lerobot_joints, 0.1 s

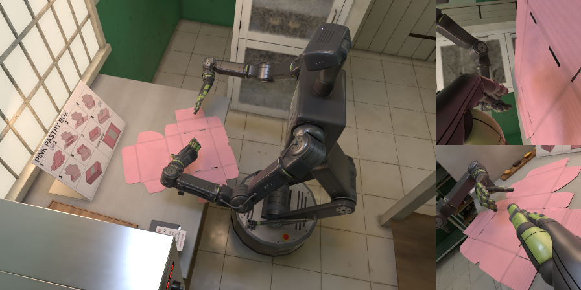R joints 36 28 -21 63 107 -98 -9, 437 -154 873, -73 60 -33, 65 76 -7, 29, tips 56 104 74, 27 141 100, 5 153 101, -18 145 97, -40 124 85. L joints 34 22 -13 70 95 -97 -145, 513 128 850, 45 -71 -54, 79 60 -13, 96, tips 15 10 124, 21 -104 125, 4 -105 125, -12 -106 122, -28 -102 103. Torso joints 400. Base. Camera 251 890 2075, 8 -56 -83, -98 -21 4
{"right_j1.pos": 35.7, "right_j2.pos": 28.1, "right_j3.pos": -21.4, "right_j4.pos": 62.7, "right_j5.pos": 107.1, "right_j6.pos": -98.0, "right_j7.pos": -9.5, "right_grip.pos": 30, "right_thumb_x.pos": 55.6, "right_thumb_y.pos": 103.8, "right_thumb_z.pos": 74.1, "right_index_x.pos": 26.9, "right_index_y.pos": 141.3, "right_index_z.pos": 99.9, "right_middle_x.pos": 4.6, "right_middle_y.pos": 153.5, "right_middle_z.pos": 101.5, "right_ring_x.pos": -17.5, "right_ring_y.pos": 144.7, "right_ring_z.pos": 97.3, "right_little_x.pos": -39.6, "right_little_y.pos": 123.7, "right_little_z.pos": 84.6, "left_j1.pos": 33.6, "left_j2.pos": 21.7, "left_j3.pos": -12.5, "left_j4.pos": 69.7, "left_j5.pos": 95.3, "left_j6.pos": -96.9, "left_j7.pos": -144.6, "left_grip.pos": 100, "left_thumb_x.pos": 15.0, "left_thumb_y.pos": 10.5, "left_thumb_z.pos": 123.5, "left_index_x.pos": 20.6, "left_index_y.pos": -103.6, "left_index_z.pos": 124.9, "left_middle_x.pos": 4.0, "left_middle_y.pos": -105.4, "left_middle_z.pos": 125.3, "left_ring_x.pos": -12.5, "left_ring_y.pos": -105.8, "left_ring_z.pos": 121.6, "left_little_x.pos": -27.9, "left_little_y.pos": -102.4, "left_little_z.pos": 103.4, "t1.pos": 399.9, "forward.pos": 0.0, "left.pos": 0.0, "turn_left.pos": 0.0}

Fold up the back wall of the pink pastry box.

{"right_j1.pos": 37.7, "right_j2.pos": 26.7, "right_j3.pos": -21.0, "right_j4.pos": 57.4, "right_j5.pos": 108.5, "right_j6.pos": -98.0, "right_j7.pos": -3.7, "right_grip.pos": 30, "right_thumb_x.pos": 55.9, "right_thumb_y.pos": 104.3, "right_thumb_z.pos": 74.1, "right_index_x.pos": 26.7, "right_index_y.pos": 143.7, "right_index_z.pos": 96.1, "right_middle_x.pos": 4.6, "right_middle_y.pos": 153.5, "right_middle_z.pos": 101.4, "right_ring_x.pos": -17.8, "right_ring_y.pos": 144.8, "right_ring_z.pos": 96.9, "right_little_x.pos": -39.8, "right_little_y.pos": 124.8, "right_little_z.pos": 83.6, "left_j1.pos": 29.8, "left_j2.pos": 22.3, "left_j3.pos": -11.7, "left_j4.pos": 76.5, "left_j5.pos": 94.4, "left_j6.pos": -93.6, "left_j7.pos": -138.3, "left_grip.pos": 100, "left_thumb_x.pos": 15.0, "left_thumb_y.pos": 11.4, "left_thumb_z.pos": 123.6, "left_index_x.pos": 20.6, "left_index_y.pos": -104.7, "left_index_z.pos": 124.8, "left_middle_x.pos": 4.0, "left_middle_y.pos": -105.2, "left_middle_z.pos": 125.3, "left_ring_x.pos": -12.5, "left_ring_y.pos": -105.8, "left_ring_z.pos": 121.6, "left_little_x.pos": -28.1, "left_little_y.pos": -104.0, "left_little_z.pos": 103.0, "t1.pos": 399.9, "forward.pos": 0.1, "left.pos": 0.0, "turn_left.pos": 0.0}
